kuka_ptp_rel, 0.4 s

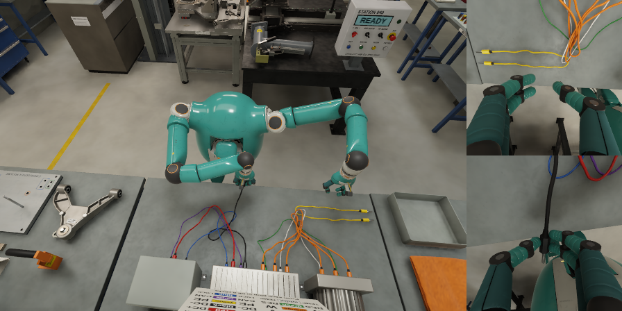R joints 96 16 -65 104 -88 97 24, 278 102 972, -10 1 -100, -12 -99 1, 11, tips 0 -13 145, 12 16 146, -12 14 146. L joints 51 116 -37 104 -66 89 -78, 344 497 1075, 0 -1 -100, 0 -100 1, 26, tips 0 22 145, 12 -22 147, -12 -21 146. Torso joints 473. Base. Camera 849 95 1972, -59 -5 -80, -8 100 0

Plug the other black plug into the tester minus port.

R: PTP_REL {A1 10.71, A2 8.03, A3 4.77, A4 -1.51, A5 11.33, A6 0.01, A7 28.79}
R: GRIP(0.0)
R: SET_index({index_x 0.0, index_y -1.1, index_z -0.1})
L: PTP_REL {A1 0.03, A2 0.22, A3 0.02, A4 0.04, A5 0.15, A6 -0.08, A7 -0.08}
L: GRIP(26.5)
